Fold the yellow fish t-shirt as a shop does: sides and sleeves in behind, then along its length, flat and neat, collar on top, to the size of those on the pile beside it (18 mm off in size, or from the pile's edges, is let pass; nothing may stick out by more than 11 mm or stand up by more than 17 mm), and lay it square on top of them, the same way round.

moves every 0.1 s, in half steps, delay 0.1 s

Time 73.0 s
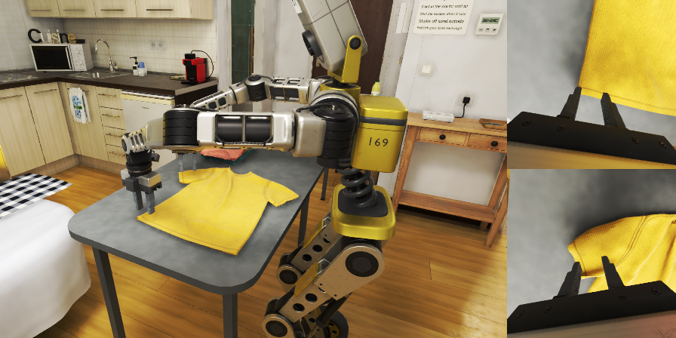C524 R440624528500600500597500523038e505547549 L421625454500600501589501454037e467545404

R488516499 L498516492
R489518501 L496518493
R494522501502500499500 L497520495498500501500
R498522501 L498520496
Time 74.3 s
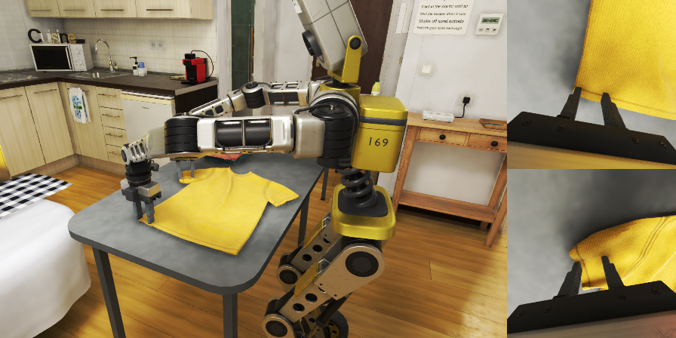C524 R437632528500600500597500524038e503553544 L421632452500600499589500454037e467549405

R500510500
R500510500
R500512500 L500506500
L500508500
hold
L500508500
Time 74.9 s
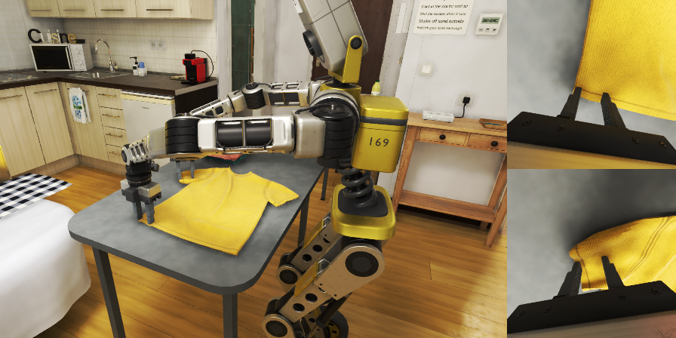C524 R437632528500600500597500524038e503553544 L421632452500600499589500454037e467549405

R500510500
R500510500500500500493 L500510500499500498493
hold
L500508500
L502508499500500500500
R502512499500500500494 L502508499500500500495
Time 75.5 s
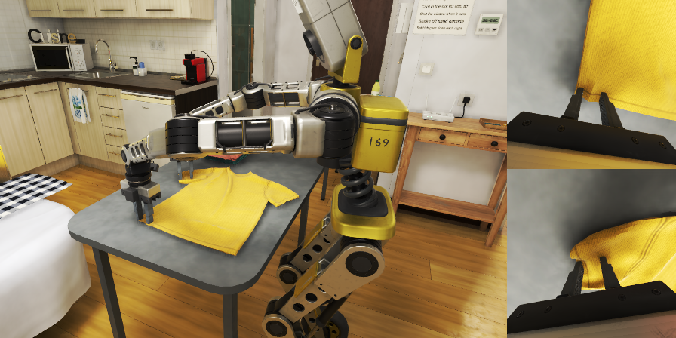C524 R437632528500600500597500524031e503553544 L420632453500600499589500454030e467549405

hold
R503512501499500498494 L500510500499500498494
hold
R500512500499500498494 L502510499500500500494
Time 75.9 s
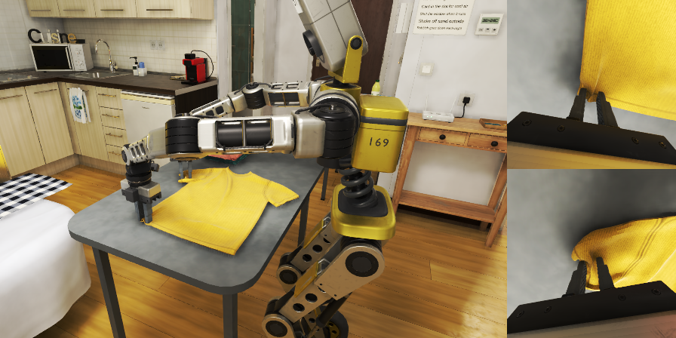C524 R437632528500600500597500524020e503553544 L420632453500600499589500454020e467549406

hold
R502510499502500499495 L500510500499500498495
hold
R503512501499500498495 L502508499500500500495
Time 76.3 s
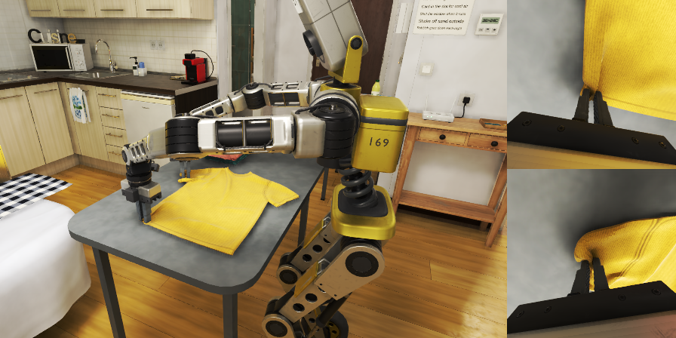C524 R437632528500600501597500524009e503553544 L420632453500600499589500455010e467549406

L502508499500500500495
hold
L500510500
hold
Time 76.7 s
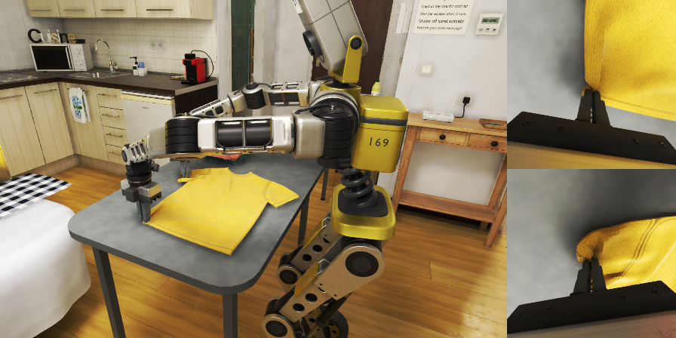C524 R437632528500600500597500524004e503553544 L421632453500600499589500455004e467549405

L502510499502500499490
hold
L499510498499500498500
hold
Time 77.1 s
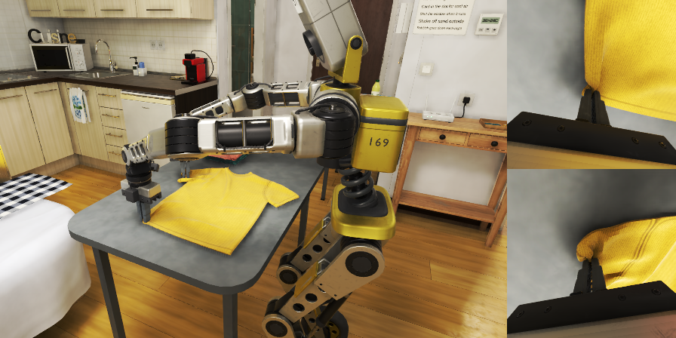C524 R437632528500600500597500524004e503553544 L421632453500600500589500455004e467549405

hold
hold
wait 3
R500502500502500499500 L499504498500500500500
R500492500501500502500 L497494495
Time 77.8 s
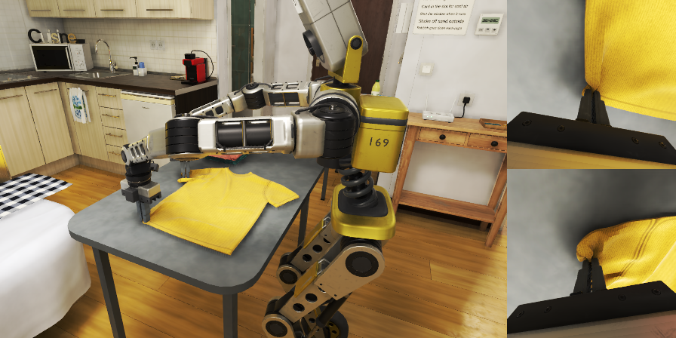C524 R437632528500600501597500524004e503553544 L421632453500600500589500455004e467549405

R498480501502500504500 L496486493501500502500
R495470503502502504500 L497478495502500504500
R494466501503502505500 L495474496
R494466501503502505500 L495472494501498502500
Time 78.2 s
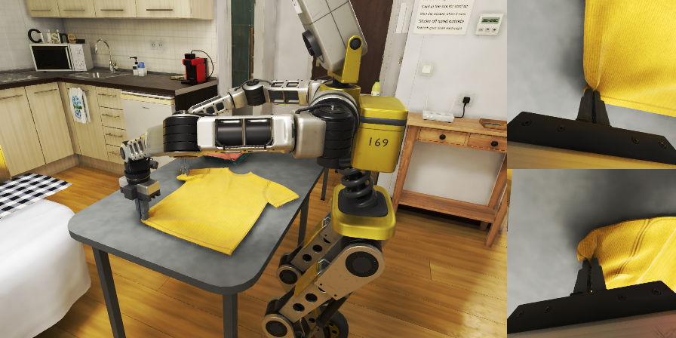C524 R436627528497600502597503523004e504549546 L420628451499600500589502455004e467546402

R493464504503500505500 L496470493502498504500
R492464502503502505500 L494470492
R492464502501502506500 L494472492502500504500
R492466502502502508500 L494472492502500504500
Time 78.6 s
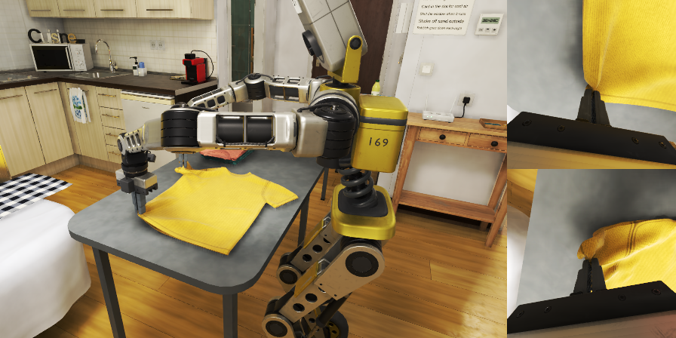C524 R435619529492600504597507522004e505544548 L419622450496600502589504455004e467543399

R492466502504502507500 L494472492502498504500
R490470503504502507500 L494474492502498504500
R488472504504502507500 L494476492503500505500
R488474504505502509500 L495476491503500505500
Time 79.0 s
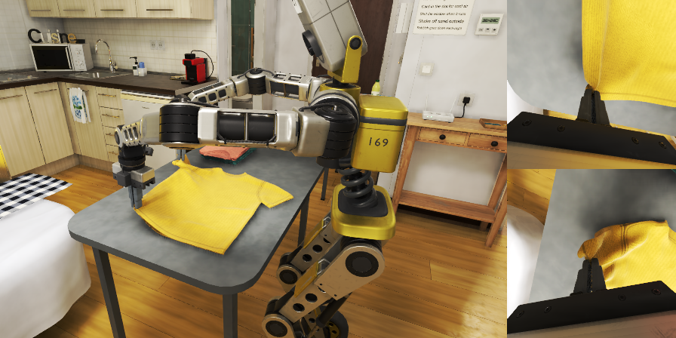C524 R433612529487599507597511521004e506540549 L417616448493600503589508456004e468539395

R487474502503504510500 L495478491503498505500
R487478502503504510500 L494482492503498505500
R486484503503502510500 L494488492503498505500
R487492505504502507500 L495492494503498505500
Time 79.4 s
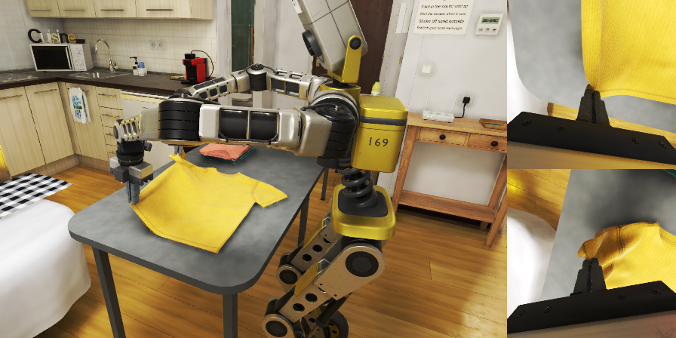C524 R430607530480598509596518519004e506537550 L416612446489599505590512457004e469537392

R487500505504502507500 L495500494503498505500
R487508505501502506500 L493506495502500504500
R488514504501502506500 L490512498502500504500
R488518504503502505500 L489516501
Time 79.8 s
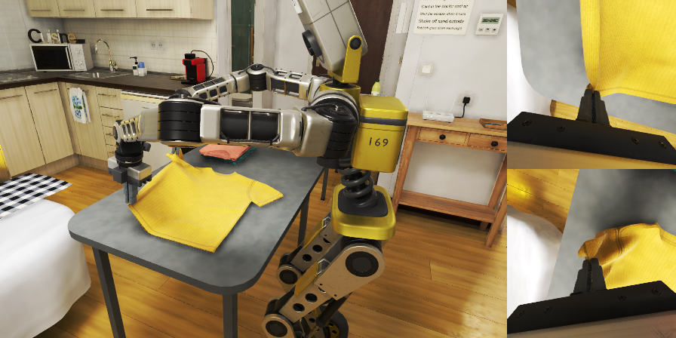C524 R427608531476596511596522518004e506538550 L415613445486599507589516458004e469537390

R488524504502502504500 L489520501500500504500
R489528505502502504500 L489524501
R489530505503502505500 L487526502502500504500
R489532505 L487526505
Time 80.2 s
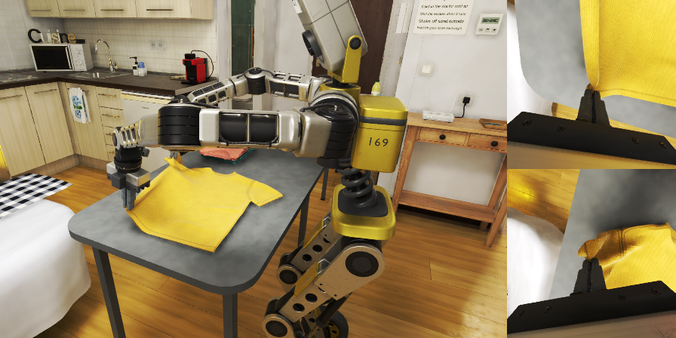C524 R425614532473595513595525517004e505541548 L412617446484598508589518458004e468540392

R491532505500500504500 L488528504501500502500
R491534505500500504500 L489530505502500504500
R491532505502502504500 L491528505
R495532503 L490526503
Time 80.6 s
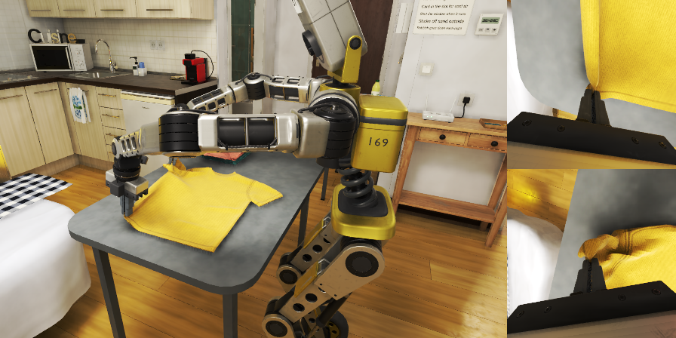C524 R423621533471595514595527516004e504546546 L410624447482598509589520458004e468544394

R495528503502500504500 L490524503
R495524503 L493520504501500502500
R496514502 L496512502
hold
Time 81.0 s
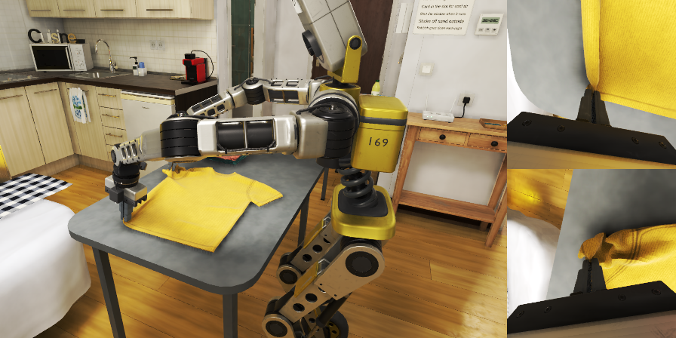C524 R422626533469594515594528517004e503549545 L408628447481598509588521458004e467547396

hold
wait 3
R501494502498504501500 L502498499
R503488501498506501500 L502496499501500502500
R505486497499506503500 L502494499502498504500
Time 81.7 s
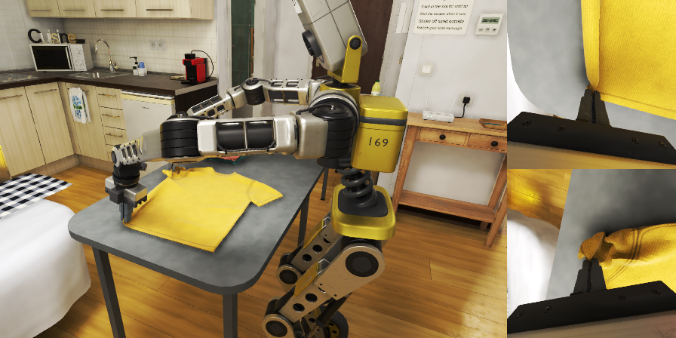C524 R422625533469594515595529515004e504548545 L408628447481598509588521458004e467547396

R505484497499506503500 L502494499502498504500
R505482497497508504500 L502494499502500504500
R507482496496510502500 L504494498502500504500
R510482497496510502500 L504494498500500504500
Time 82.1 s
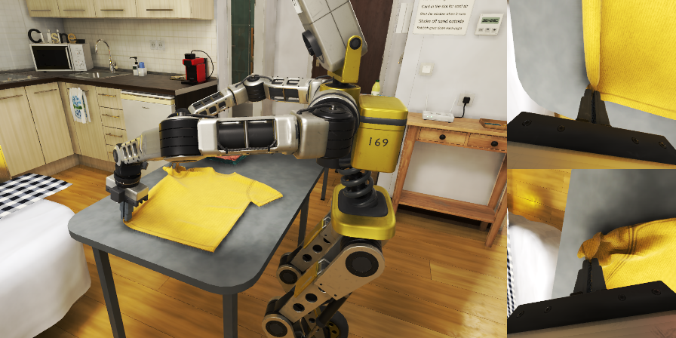C524 R423622533468594515595531509004e505545548 L409626447479597510588524459003e468546393

R511480495497510504500 L505494497503498505500
R515480495497510504500e508476512 L505494497503498505500e500484487
R515480495497512504500e507472510 L505494497503500505500
R517482494497512504500e508478512 L506492499503500505500
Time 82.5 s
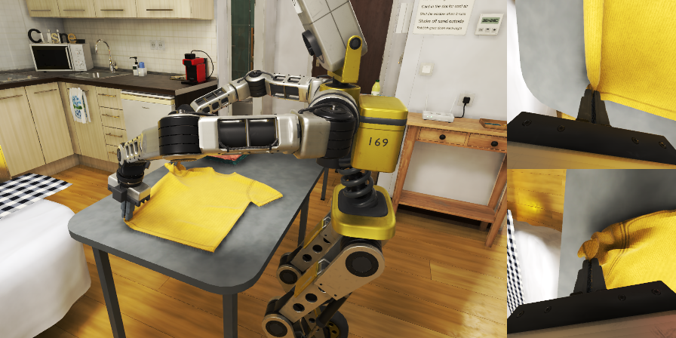C524 R426618532467593516594533501004e506540550 L410625446475596512587528460003e468543391

R518484491496512505500 L507494496503498505500
R521482492496514505500 L507496496503498505500
R524484490496516505500 L507496496503498505500
R528486488496516506500 L509496495503498505500
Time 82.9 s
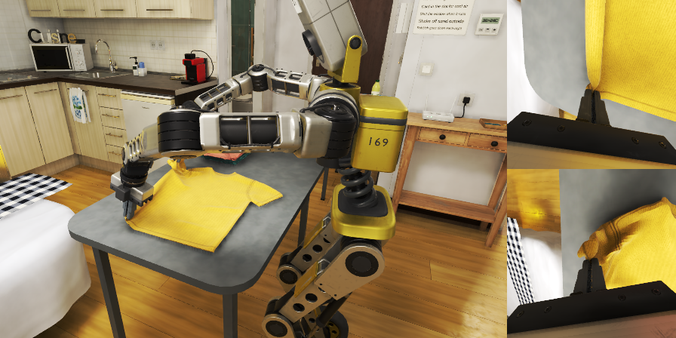C524 R431613529465592516592537489004e509536554 L412624446470595514587533462003e469541387

R531486486495518507500 L509496495504500507500
R537486484495518507500 L511496495504500507500
R537488484495518507500 L511496495504498507500
R538492483495518507500 L511496495504498507500
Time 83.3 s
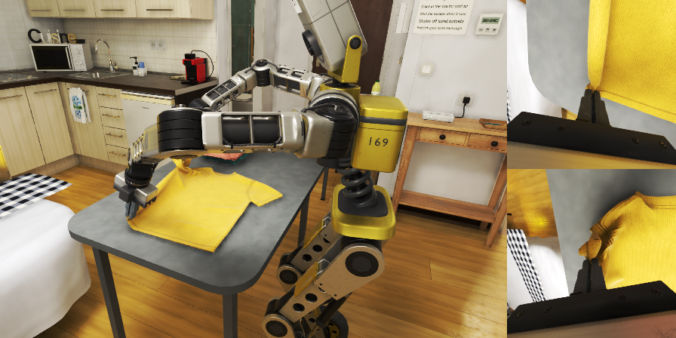C524 R437611526462591518588541477004e512532557 L414623445466593516585537463003e470539383

R537494485495518507500 L512498494503500505500
R539500484495518507500 L513500495503500505500
R539504484493518508500 L513502495504498507500
R537508484494516510500e509494509 L513504495504498507500
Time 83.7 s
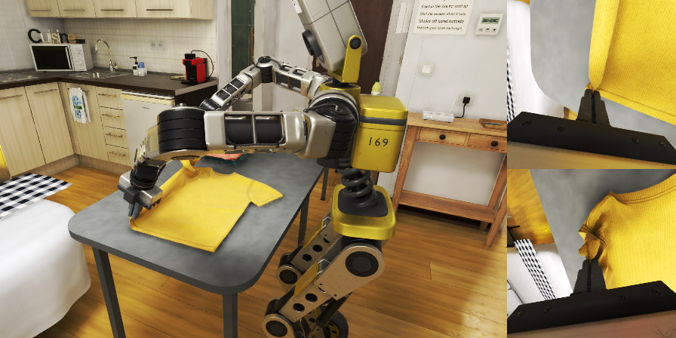C524 R446610523459589519582545464004e514531560 L416623444462591518584542465003e472539380

R537514484494516510500 L512506494504500507500
R537518484495518507500 L511506495503500505500e509514478
R536518486495518507500 L512506496505498504500e510520475
R532518488496516509500 L512508496504498507500
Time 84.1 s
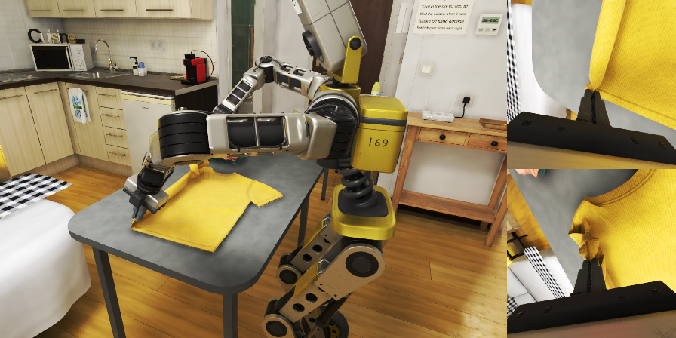C524 R454613519456587521573548452004e515532561 L419624442457588520582547467003e473541375

R530518489496514509500 L509508495504498507500
R526520489495514507500 L510508497503500505500
R522520491495512507490 L509506495503500505500
R521520492496510506500 L507506496
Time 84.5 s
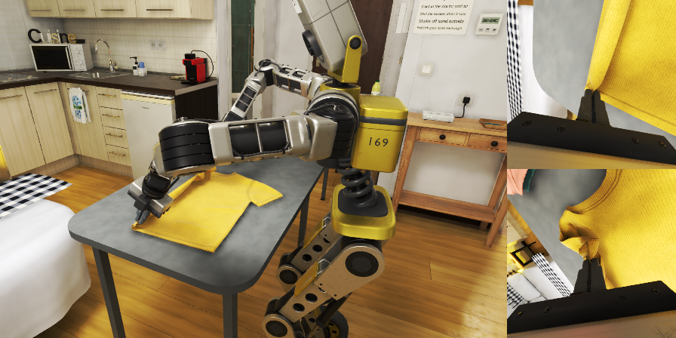C524 R460617517453585522564551443004e514536561 L421625442453586521580551468003e475543373

R519520493496510506500 L507506496504498503500
R517520494496508505500 L506506499504498503500
R516518492496508505500 L505506497503500505500
R513518495496508505500 L504506498
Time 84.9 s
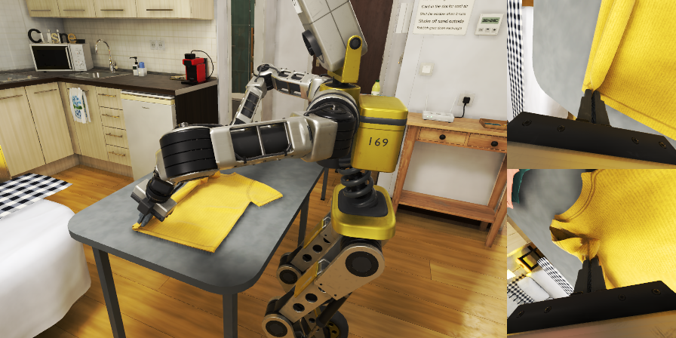C524 R464621515451584523558552437004e514540561 L423627441451584523579554470003e475545371

R511518495498508505500 L505506497502500504500
R510518497497508504500 L504506498
R510516497497506504500 L504506498502498504500
R508514498497504504500 L502504499
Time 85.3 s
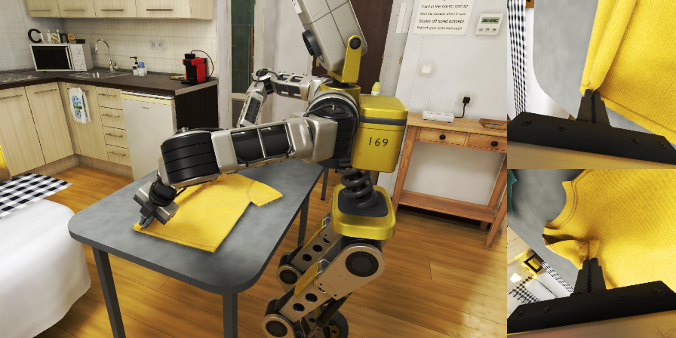C524 R466625514449583524553552433004e513544561 L424628440449583524577556471003e476547370

R505512497499504503500 L502504499501500502500
L501502497
hold
R500500500
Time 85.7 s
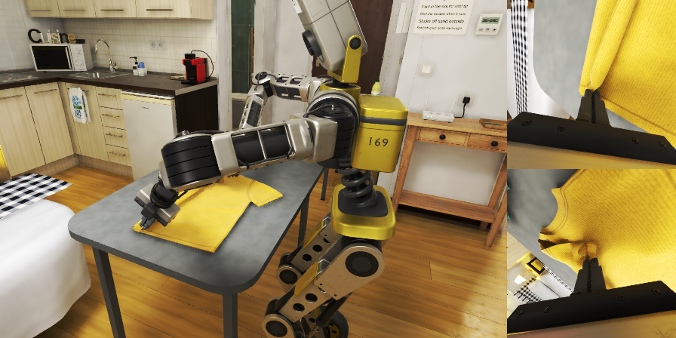C524 R467627514448582525550552431004e513545560 L424629440448582524577557471003e476547369

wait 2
R506502504498500501500
R511502508 L503500501502500499500
R513504509e506498508
R515502508e505496506 L502500499
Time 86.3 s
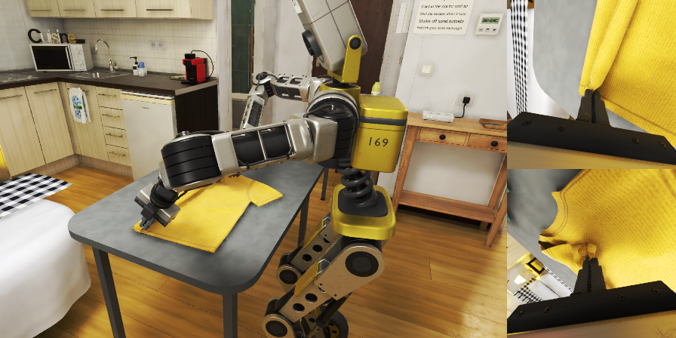C524 R469627515448582524550552431004e514545562 L424628440448582525577557472003e477547369

R515502508e506496508
R513500509500500500512 L502500499500500500513
L504500498
R504498498500500500510 L505500497500500500517
